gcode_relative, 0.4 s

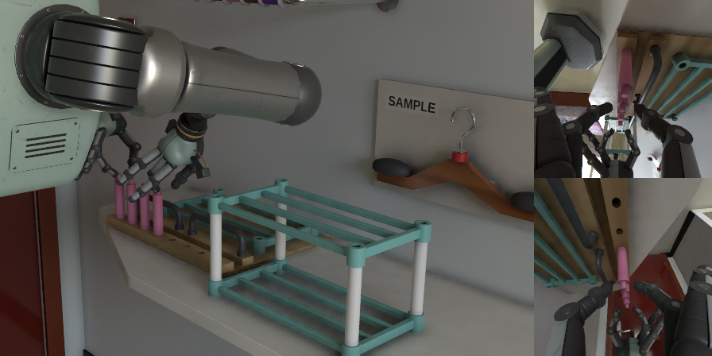R 492 220 143, 0 53 -85, -100 1 1, 29, tips 0 -24 145, 23 99 133, 0 23 146, -23 103 129. L 490 390 143, 1 -53 -85, 100 1 1, 30, tips 0 25 145, 23 -101 131, 0 -23 146, -23 -99 132. Base. Camera -411 -1058 593, 66 71 -27, 74 -68 2

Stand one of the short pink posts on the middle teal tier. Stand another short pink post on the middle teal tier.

T1 G91 G1 X-0.1 Y21.8 Z-36.3 A-0.5 B0.2 C0.4 S27.2
T1 M100 (thumb) 0.0 2.9 0.2
T1 M100 (middle) 0.0 -2.4 -0.1
T2 G91 G1 X0.5 Y-23.5 Z-36.4 A0.5 B0.4 C0.0 S27.9
T2 M100 (thumb) 0.0 -2.3 -0.4
T2 M100 (middle) 0.0 2.3 0.2
